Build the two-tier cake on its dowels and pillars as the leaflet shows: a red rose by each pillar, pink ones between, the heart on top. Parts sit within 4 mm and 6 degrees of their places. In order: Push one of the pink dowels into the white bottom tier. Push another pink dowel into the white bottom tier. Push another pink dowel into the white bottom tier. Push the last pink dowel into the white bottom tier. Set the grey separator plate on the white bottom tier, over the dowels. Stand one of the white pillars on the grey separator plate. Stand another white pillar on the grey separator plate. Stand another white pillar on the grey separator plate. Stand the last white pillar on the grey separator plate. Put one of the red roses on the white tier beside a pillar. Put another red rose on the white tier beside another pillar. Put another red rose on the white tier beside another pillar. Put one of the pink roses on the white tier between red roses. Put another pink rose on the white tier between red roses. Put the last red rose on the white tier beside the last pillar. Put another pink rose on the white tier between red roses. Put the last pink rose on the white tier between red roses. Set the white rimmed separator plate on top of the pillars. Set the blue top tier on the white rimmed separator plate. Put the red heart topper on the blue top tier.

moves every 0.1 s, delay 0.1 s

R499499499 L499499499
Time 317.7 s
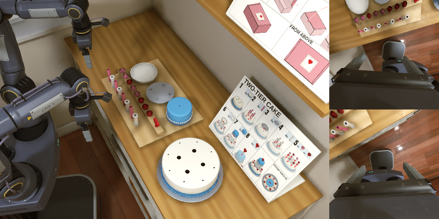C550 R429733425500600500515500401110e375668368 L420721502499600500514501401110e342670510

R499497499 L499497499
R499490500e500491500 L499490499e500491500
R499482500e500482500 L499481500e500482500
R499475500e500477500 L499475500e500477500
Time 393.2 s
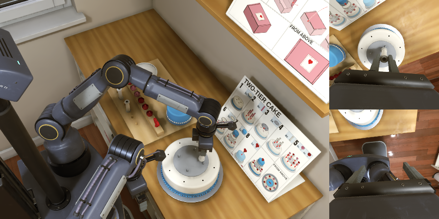C550 R474724359500600500548500412110e442669288 L532759414500600500495500400023e461682441

hold
hold
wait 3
L498498501
hold
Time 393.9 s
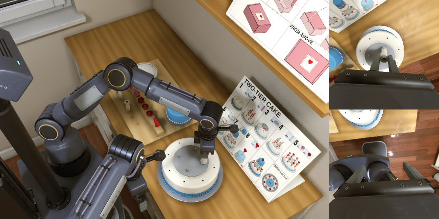C550 R474724359500600500548500412110e442669288 L533760413500600500494500400023e461682441

L498499501
hold
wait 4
L499503501
L499506502500501500500
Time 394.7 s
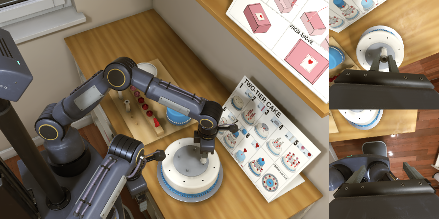C550 R474724359500600500548500412110e442669288 L533760413500600500494500400023e461682441

L498508502
L498508501
L499508500
L499507500
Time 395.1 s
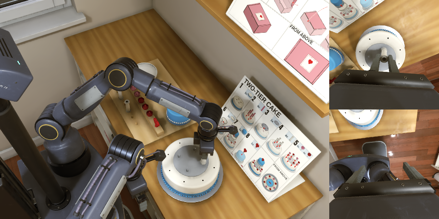C550 R474724359500600500548500412110e442669288 L533763414500600500493500400023e462684442

hold
L498501501
hold
hold
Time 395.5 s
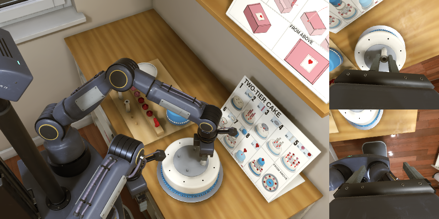C550 R474724359500600500548500412110e442669288 L533765414500600500493500400023e462684442

L499499500500500500513
hold
hold
hold
hold
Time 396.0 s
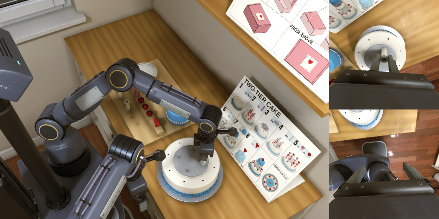C550 R474724359500600500548500412110e442669288 L533765414500600500493500400034e462684442

hold
L498498500
L498492501
L497483502
L493469506500498500500
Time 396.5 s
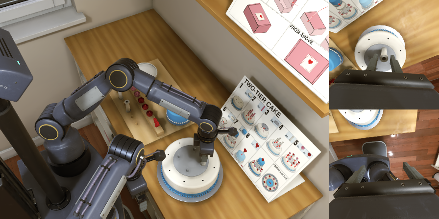C550 R474724359500600500548500412110e442669288 L533763414500600500493500400036e462683442

L487459512500496500503
L477463523500494500500
L468475533500491500500
L462492539500489500500e465477529
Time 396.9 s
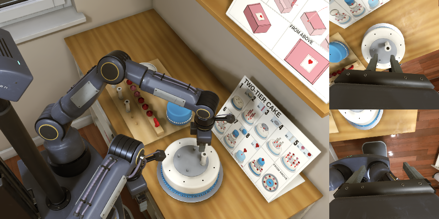C550 R474724359500600500548500412110e442669288 L528750419500600500498500400036e455676445

L460504540500489500500
L459511540500489500500
L460512539499489501500
L460513539500489501500
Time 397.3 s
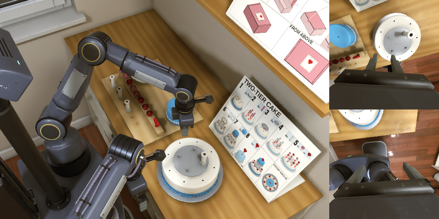C550 R474724359500600500548500412110e442669288 L510751437501600500516500401039e436665458

L460514541500488500500
L460514541500489500500
L460513540500489500500
L460513539500489501500
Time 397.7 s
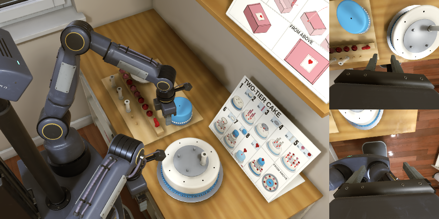C550 R474724359500600500548500412110e442669288 L493757454500600500532499405039e422661464

L460513539500489501500
L459513541500488500500
L460513540500489500500
L460513540500489500500
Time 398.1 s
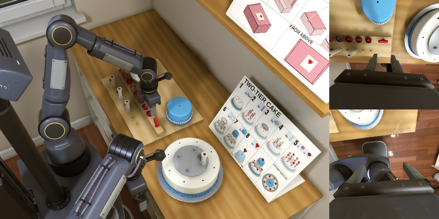C550 R474724359500600500548500412110e442669288 L476763470501600499548499412039e410659467

L461514539501489500500
L461516539501488500500
L462518538500489501500
L466521534500491500500
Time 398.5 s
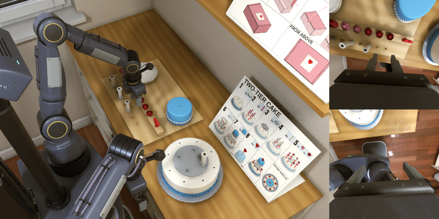C550 R474724359500600500548500412110e442669288 L460769486501600500561499421039e403659469

L472523527501492500500
L483521516
L492516507500498500500
L498508502500499500500
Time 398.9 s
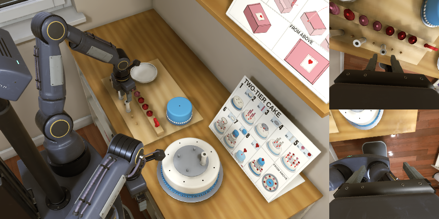C550 R474724359500600500548500412110e442669288 L451778496501600500568499427039e404661472

hold
hold
hold
hold
hold
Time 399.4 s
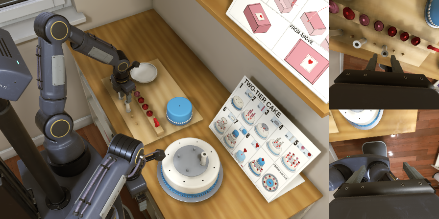C550 R474724359500600500548500412110e442669288 L451779496500600500569500427039e405662473

L500499499
hold
L500500499
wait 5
L500504500
L501509500
L501512500
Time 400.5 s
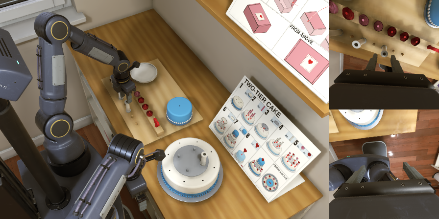C550 R474724359500600500548500412110e442669288 L451781496500600500569499427039e406662474

L500513500
L499512500
L499510499
hold
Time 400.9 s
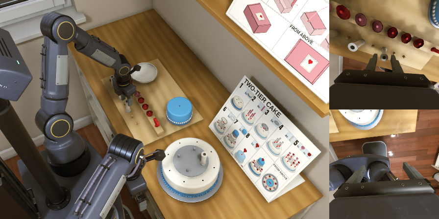C550 R474724359500600500548500412110e442669288 L451786496500600500569499427039e409664476

hold
L500500500
L500500500500501500461
hold
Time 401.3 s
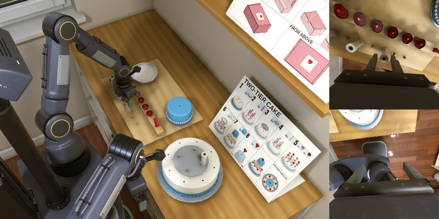C550 R474724359500600500548500412110e442669288 L451787496500600500568499427039e410665476

hold
hold
hold
hold
hold
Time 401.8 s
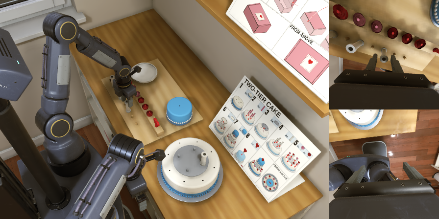C550 R474724359500600500548500412110e442669288 L451787496500600500568500427031e410665476

hold
hold
hold
L499496499
L499489499
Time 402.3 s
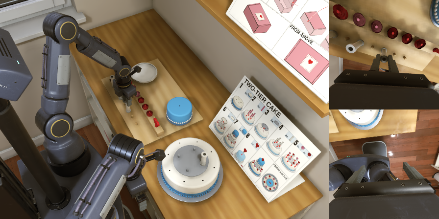C550 R474724359500600500548500412110e442669288 L451787496500600500568500427022e410665476

L500479499
L501470498
L507464492500502501500
L516462484500504501500
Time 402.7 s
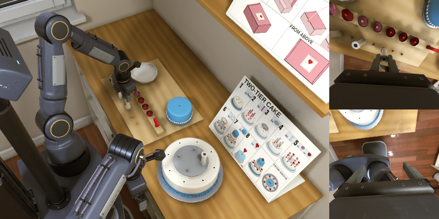C550 R474724359500600500548500412110e442669288 L453775495500600500567500426022e403660471

L526466475500507500500
L533474468500509500500
L538483464500510500500
L539490462500511500500
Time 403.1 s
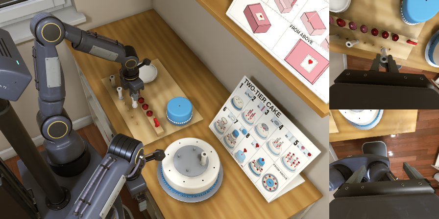C550 R474724359500600500548500412110e442669288 L466764483499600500558501419022e405659467

L540493462500511499500
L540494462499511499500
L540494462499511500500e530507500
L539494462500511500500
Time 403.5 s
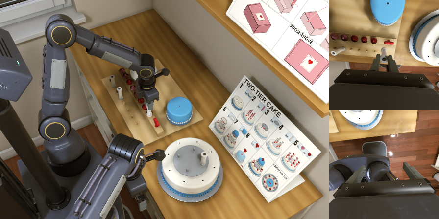C550 R474724359500600500548500412110e442669288 L481762470500600500546500411022e413660466

L539494462500511499500
L540494461500511499500
L540494462500510500500
L539494462500510500500
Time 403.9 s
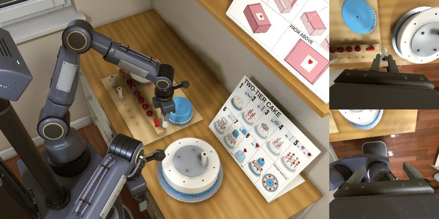C550 R474724359500600500548500412110e442669288 L500759452499600500530500405022e431665463

L539494463500511499500
L539495463499511499500
L537496464499510499500
L532499469500509499500
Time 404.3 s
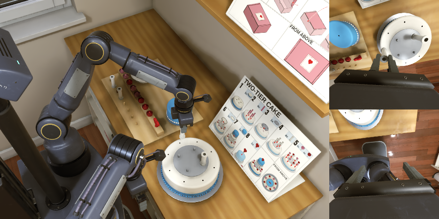C550 R474724359500600500548500412110e442669288 L515758438500600500517500401022e442669458

L525502475500508499500
L515506485
L507506493500502500500
hold
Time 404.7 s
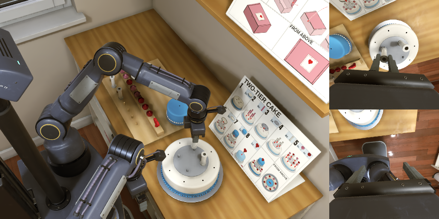C550 R474724359500600500548500412110e442669288 L525759429500600500508500400022e453676452

hold
L498499501500500499500
hold
hold
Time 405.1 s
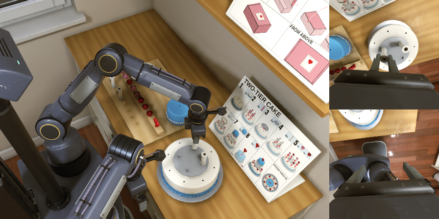C550 R474724359500600500548500412110e442669288 L525760429500600500507500400022e453676451

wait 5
L498499501
hold
hold
hold
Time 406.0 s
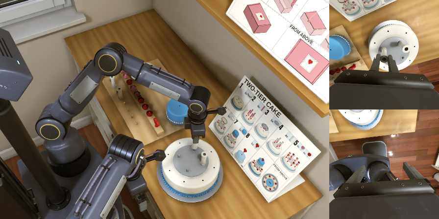C550 R474724359500600500548500412110e442669288 L525760429500600500507500400022e453676451

L499503501
L499506501
L499508501500500501500
L499508500
L499508500500500500500
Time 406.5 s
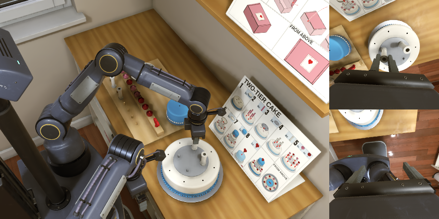C550 R474724359500600500548500412110e442669288 L525762430499600500507500400022e454677451

L499508500
hold
hold
hold
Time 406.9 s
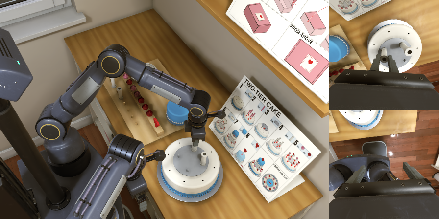C550 R474724359500600500548500412110e442669288 L525765430500600500507500400022e455678452

L498500500500500500514
hold
hold
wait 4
L499499501
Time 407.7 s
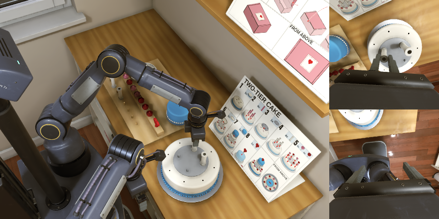C550 R474724359500600500548500412110e442669288 L525765429500600500507500400036e455678452

hold
hold
L499495500
L499489500
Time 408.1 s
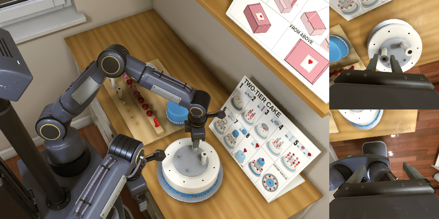C550 R474724359500600500548500412110e442669288 L525765430499600500507500400036e455678452

L496477503
L492464507500498500500
L484461515500496500503
L475468524500493500500
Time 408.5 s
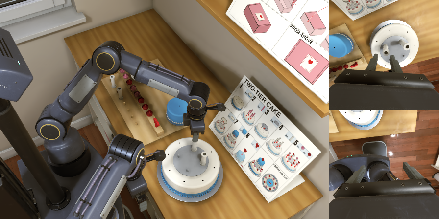C550 R474724359500600500548500412110e442669288 L523754431500600500509500400036e451675452

L467481534500491500500
L463495538500490500500
L461505539500490500500
L462510539500490500500e467490519
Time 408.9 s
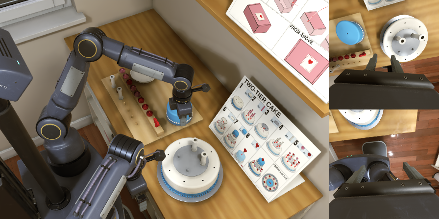C550 R474724359500600500548500412110e442669288 L507749447500600500523500403039e434665460

L462512539500490500500
L462513538500490500500
L462512538500489501500
L462512538500489501500
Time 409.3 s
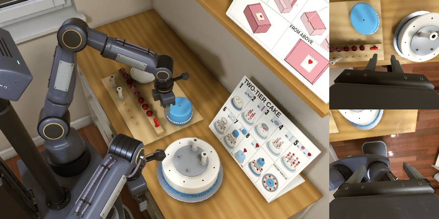C550 R474724359500600500548500412110e442669288 L492754463500600500538500407039e421662465

L461512539500490500500
L462512538500490500500
L462512539500489500500
L463512538500490500500
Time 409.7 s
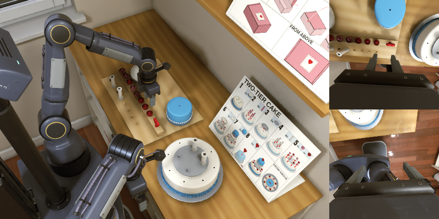C550 R474724359500600500548500412110e442669288 L476759479500600499551499414039e410660468

L463512538501490500500
L462512538501490500500
L462513538500490500500
L462512539500490500500
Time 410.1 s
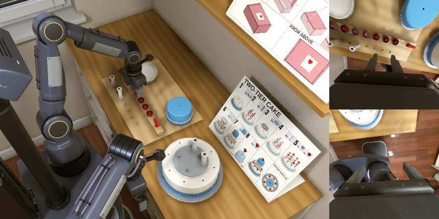C550 R474724359500600500548500412110e442669288 L460765495501600500563499423039e402659469

L462514538500490500500
L462516538501490501500
L466519535501490500500
L472522529500492500500
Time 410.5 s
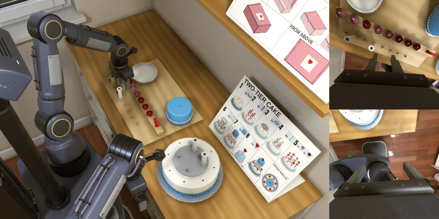C550 R474724359500600500548500412110e442669288 L445772510500600500574499432039e400661473

L480522520500494500500
L489517510
L496510503
L498504500
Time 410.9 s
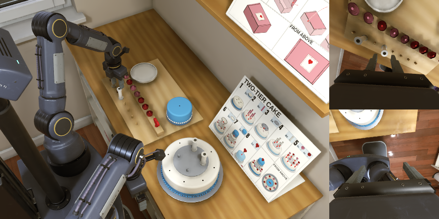C550 R474724359500600500548500412110e442669288 L440779516501600499577499437039e402664477

hold
hold
L500499499
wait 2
L501500498
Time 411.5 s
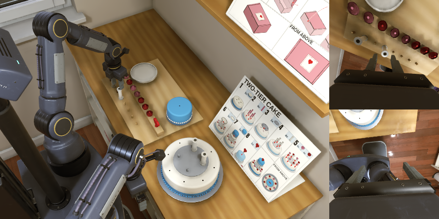C550 R474724359500600500548500412110e442669288 L440779516500600500577499436039e402664477

hold
hold
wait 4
L500504500
L501509500
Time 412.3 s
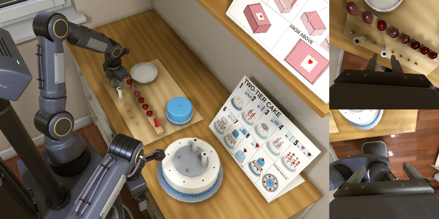C550 R474724359500600500548500412110e442669288 L440780516500600500577499436039e402664477

L501513500
L500513500
L499512500
L500509500
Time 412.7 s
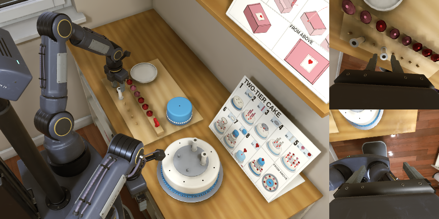C550 R474724359500600500548500412110e442669288 L441785516500600499577499436039e404666480

hold
hold
hold
L499500499501500501461
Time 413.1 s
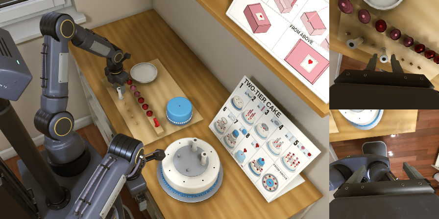C550 R474724359500600500548500412110e442669288 L441787516500600500577499436039e406667481

hold
L500499500500500500500
L499499500
hold
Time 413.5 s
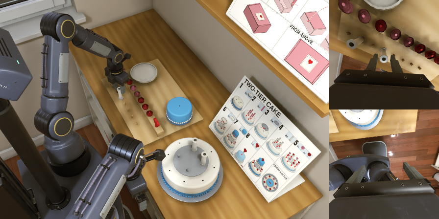C550 R474724359500600500548500412110e442669288 L441787516500600500577500436022e406667481

hold
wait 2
L500496499
L500489499
L500480499
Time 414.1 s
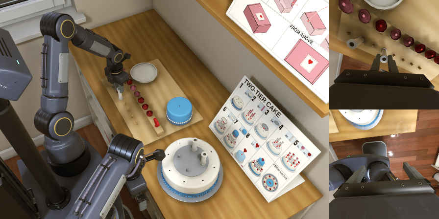C550 R474724359500600500548500412110e442669288 L441786516500600500577500436021e405666480

L500471498
L505464491500502500500
L513461480500505500500
L521465468500508500500
